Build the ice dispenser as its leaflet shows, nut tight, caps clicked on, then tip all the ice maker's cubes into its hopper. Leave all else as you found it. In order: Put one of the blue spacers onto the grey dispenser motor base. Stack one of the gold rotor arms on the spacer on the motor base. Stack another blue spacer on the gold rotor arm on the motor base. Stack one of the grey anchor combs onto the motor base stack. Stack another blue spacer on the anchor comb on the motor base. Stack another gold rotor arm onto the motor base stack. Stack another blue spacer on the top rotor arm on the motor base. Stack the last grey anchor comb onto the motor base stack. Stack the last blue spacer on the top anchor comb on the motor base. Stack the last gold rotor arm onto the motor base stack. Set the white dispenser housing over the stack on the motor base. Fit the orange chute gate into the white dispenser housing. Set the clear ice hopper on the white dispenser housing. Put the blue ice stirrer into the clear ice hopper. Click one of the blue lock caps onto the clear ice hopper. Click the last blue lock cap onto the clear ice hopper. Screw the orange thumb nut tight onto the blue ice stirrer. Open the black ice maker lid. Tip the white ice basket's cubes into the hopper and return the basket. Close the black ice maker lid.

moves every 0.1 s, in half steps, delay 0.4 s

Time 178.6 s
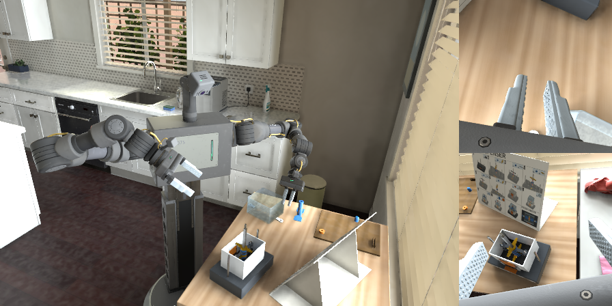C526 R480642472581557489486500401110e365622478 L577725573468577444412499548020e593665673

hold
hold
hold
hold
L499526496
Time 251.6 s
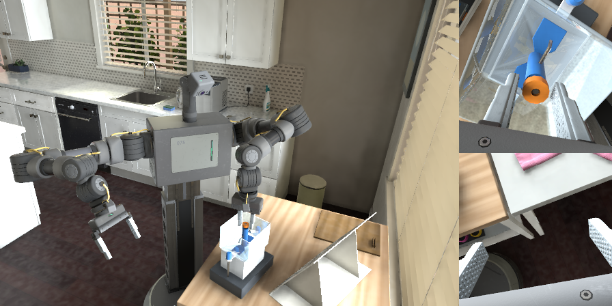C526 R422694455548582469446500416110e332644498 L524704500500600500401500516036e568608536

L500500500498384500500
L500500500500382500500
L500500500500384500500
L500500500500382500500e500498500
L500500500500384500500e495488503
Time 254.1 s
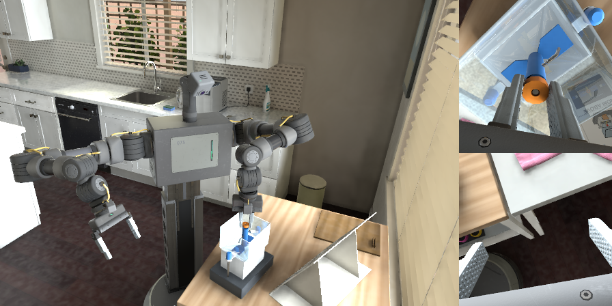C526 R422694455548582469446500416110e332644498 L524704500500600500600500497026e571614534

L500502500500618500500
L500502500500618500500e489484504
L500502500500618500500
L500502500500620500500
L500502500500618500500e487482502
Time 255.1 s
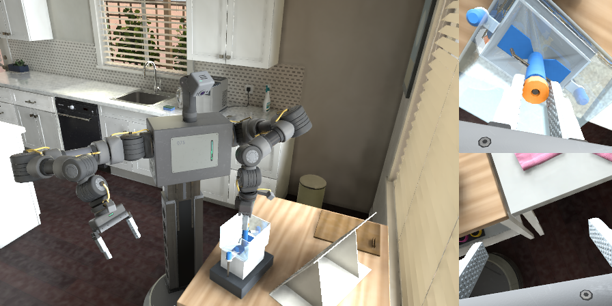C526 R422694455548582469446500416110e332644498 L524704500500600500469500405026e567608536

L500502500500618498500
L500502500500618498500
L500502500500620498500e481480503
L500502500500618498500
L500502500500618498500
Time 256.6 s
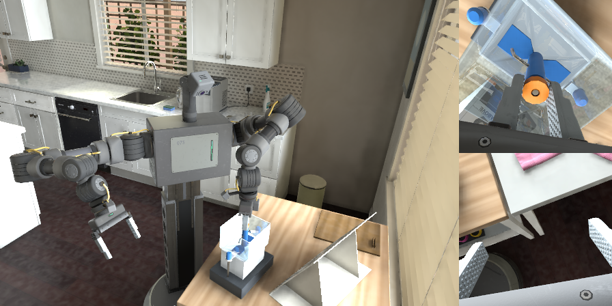C526 R422694455548582469446500416110e332644498 L524704500500600500529500596026e560598538

hold
L500502500500506500500
hold
hold
L500502500500498500510
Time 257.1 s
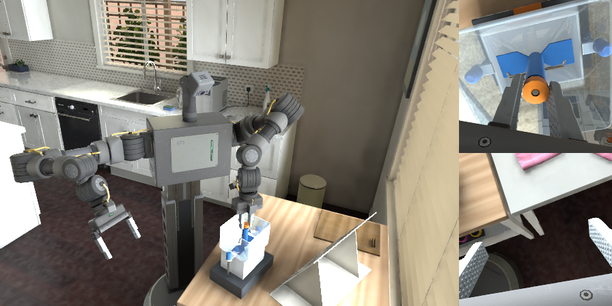C526 R422694455548582469446500416110e332644498 L524704500500600500591500542026e559597538

hold
hold
hold
hold
L500498500
L500498500500476500500
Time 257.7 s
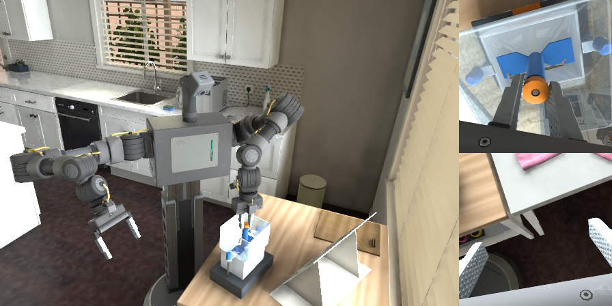C526 R422694455548582469446500416110e332644498 L524704500500600500591500542032e559597538

L500498500500432500500
L502500500500396500500e511510498
L500500500500382500500
L500500500500382500500
L500500500498382500500
L502500500498380500500e513514496
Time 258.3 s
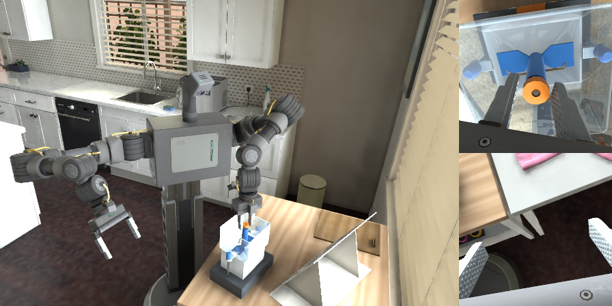C526 R422694455548582469446500416110e332644498 L524704500500600500581500559036e559598538

L500500502500382500500
L500500500500380500500
L500500500500382500500
L500500500500382500500e511514498
L500500500500382500500
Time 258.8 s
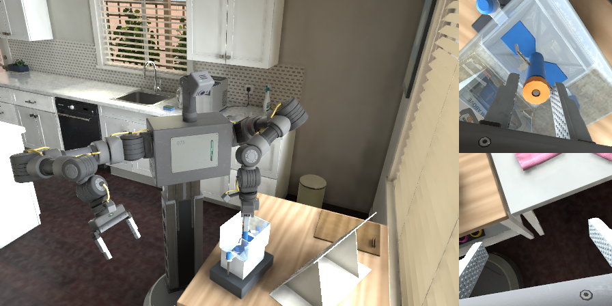C526 R422694455548582469446500416110e332644498 L524704500500600499490501600036e563601537

L500500502500380500500
L500500502500382500500
L500500500498382500500e507512497
L502502500500382500500
L500500500500382500500
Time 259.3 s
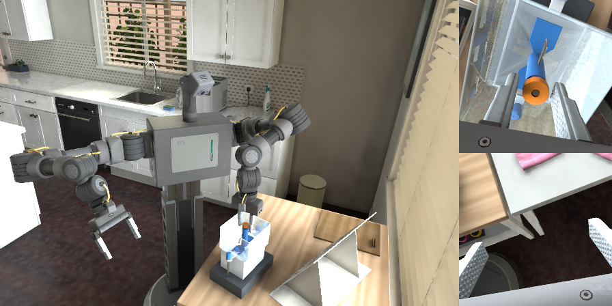C526 R422694455548582469446500416110e332644498 L524704500500600500409500542036e566605536

L500500502500380500500
L500500502500382500500e505514497
L500500500500382500500
L500500500500382500500
L500500500500382500500
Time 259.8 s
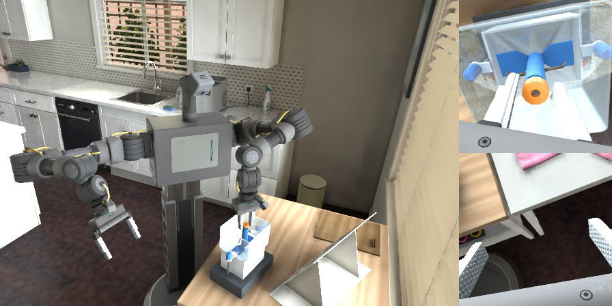C526 R422694455548582469446500416110e332644498 L524704500500600500418500443036e569610535

L500500500500382500500e502504498
L500500500500382500500e496488501
L500500502500380500500
L500500502500382500500
L502500500500380500500e506514499
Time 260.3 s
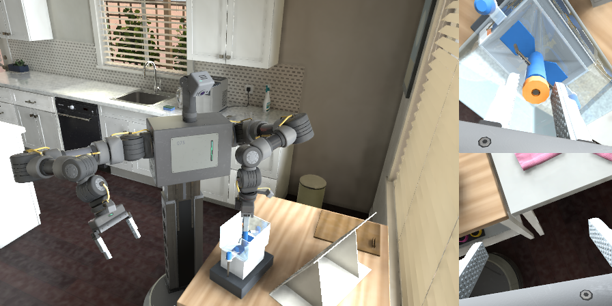C526 R422694455548582469446500416110e332644498 L524704500500600500508500400036e571614534

L502500498500382500500e498494502
L500500500500406500500e493484503
L498498502500452500500
hold
hold
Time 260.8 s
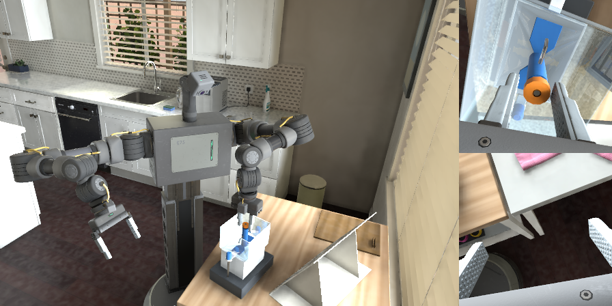C526 R422694455548582469446500416110e332644498 L524704500500600500590500456036e571615534

L502500500500500500476
hold
hold
L500500500
L500500500500526500500
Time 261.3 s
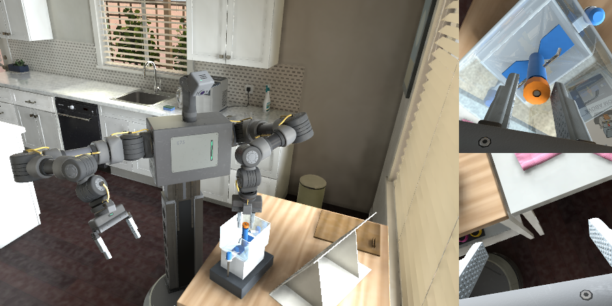C526 R422694455549582469446500416110e332644498 L524704500500600500600500497036e570613534

L500500500500570500500
L500500500500604500500e493488503
L500500500500616500500
L500500500500618500500e489480504
L500500500500620500500
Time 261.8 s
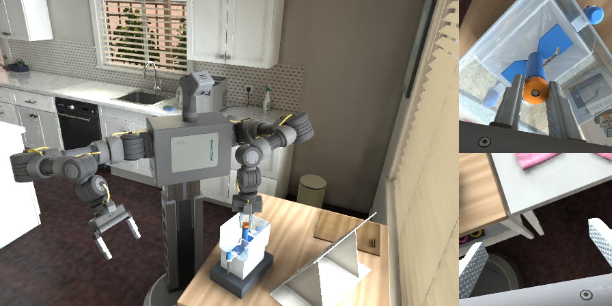C526 R422694455548582469446500416110e332644498 L524704500500600500599500486024e570613535

L500500500500618500500
L500500500500618500500e487484502
L500500500500618500500
L500500500500618500500
L500500500500620498500e485482504
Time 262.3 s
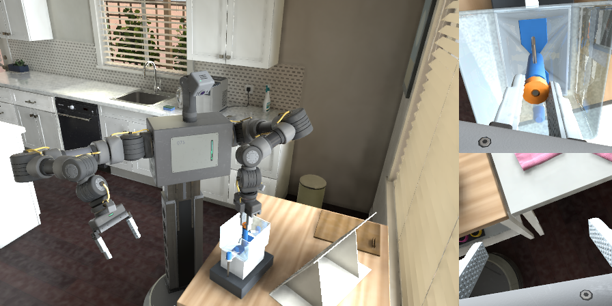C526 R422694455548582469446500416110e332644498 L524704500500600500549500413024e569609535

L500500500500618498500
L500500500500618500500e483480503
L500500500500620500500
L500500500500620498500
L500500500500620498500e483482503
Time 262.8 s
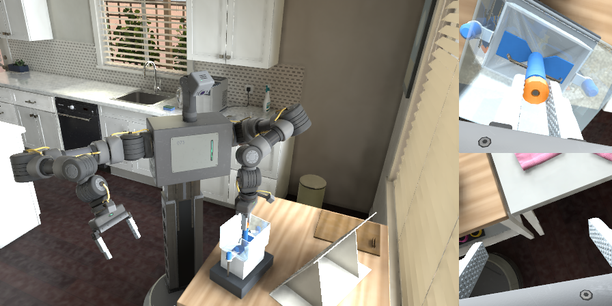C526 R422694455548582469446500416110e332644498 L524704500500600500441500419024e565605536

L500500500500618498500
L500500500500618498500
L500500500500620498500
L500500500500620500500e496498501
L500500500500620500500
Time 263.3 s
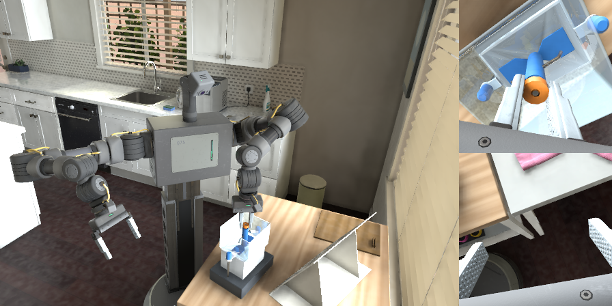C526 R422694455548582469446500416110e332644498 L524704500500600500400500500024e562601537

L500500500500618500500e500500500
L500500500500618500500e504502499
L500500500500618500500
L500500500500620500500e500500500
L500500500500620500500e504504499
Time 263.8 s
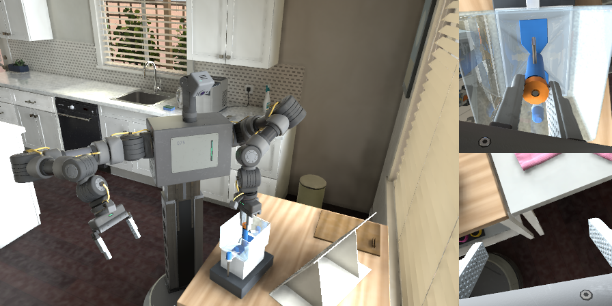C526 R422694455548582469446500416110e332644498 L524705500500600500449500586024e560599538

L500500500500618500500
L500500500500618500500
L500500500500594500500
L500500500500550500500
hold
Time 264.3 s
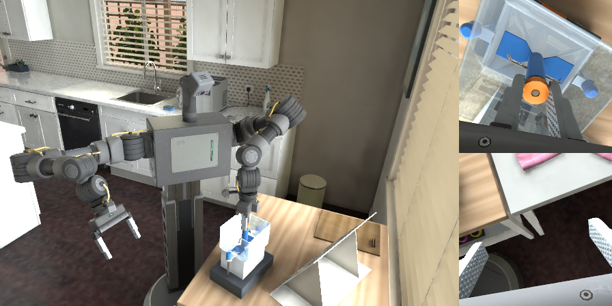C526 R422694455548582469446500416110e332644498 L524705500500600500558500582024e561599538

hold
hold
L500500500500500500512
hold
hold
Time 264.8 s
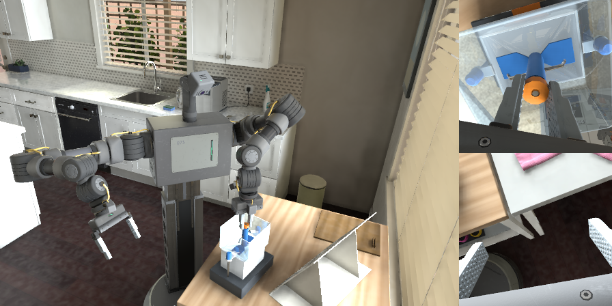C526 R422694455548582469446500416110e332644498 L524705500500600500591500541024e560598538

hold
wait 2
L500500500500474500500
L500500500500430500500
L500500500500396500500e511512498
L502500500500384500500
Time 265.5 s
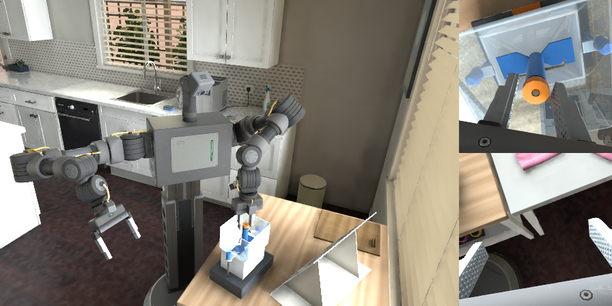C526 R422694455548582469446500416110e332644498 L524705500500600500591500541036e560598538

L502500500500382500500
L500500502500382500500
L500500500498382500500e509512497
L500500500498382500500
L500500500500382500500
